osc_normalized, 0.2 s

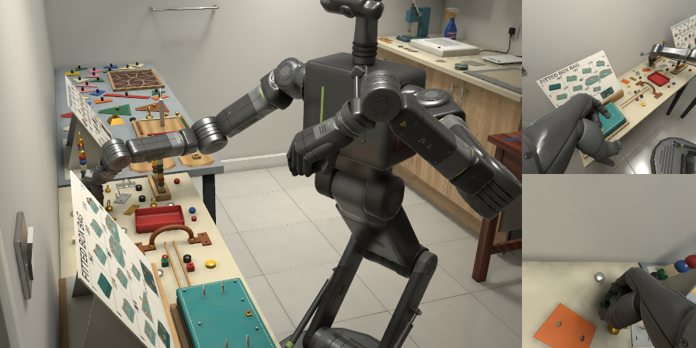R 505 -588 16, -3 -1 -100, 34 -94 0, 9, tips 15 28 125, 16 60 126, 6 44 74, -10 41 66, -22 39 59. L 431 202 375, -27 -28 -92, -76 65 2, 29, tips 15 -16 124, 15 -78 125, 6 -44 74, -10 -41 66, -22 -39 59. Base. Camera 1232 872 826, -64 -65 -41, -71 70 1

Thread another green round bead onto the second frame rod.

[0.001, 0.001, 0.011, 0.000, 0.000, 0.000, 1.00, 0.001, 0.047, -0.015, 0.006, -0.047, -0.017, 0.000, 0.000, -0.006, 0.000, 0.000, -0.006, 0.002, -0.001, -0.014, 0.000, 0.000, 0.000, 0.000, 0.000, 0.000, 0.38, 0.000, 0.000, 0.000, 0.000, 0.000, 0.000, 0.000, 0.000, 0.000, 0.000, 0.000, 0.000, 0.000, 0.000, 0.000, 0.000, 0.000, 0.000]
